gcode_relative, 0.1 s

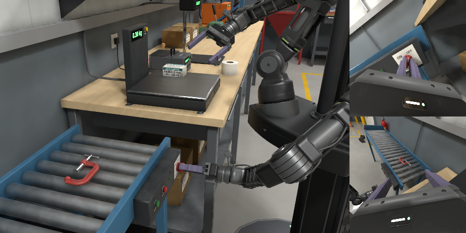R 262 -399 1163, 86 7 -50, 28 -89 36, 110. L 428 -245 751, 71 -70 0, -51 -51 -69, 11. Camera 969 706 1451, -43 -81 -40, -88 47 0

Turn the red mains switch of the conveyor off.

T2 G91 G1 X-0.5 Y-0.8 Z0.0 A-0.2 B0.7 C0.0 S0.0
